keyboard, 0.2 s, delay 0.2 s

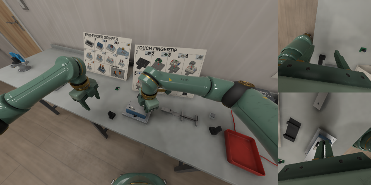R 40 429 264, -1 100 0, 39 1 -92, 7. L -241 401 289, 0 100 0, 38 0 92, 66. Base. Head 0 48. Camera 503, 0 75 67, 100 0 0

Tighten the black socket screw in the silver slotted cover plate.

R> q25 z15
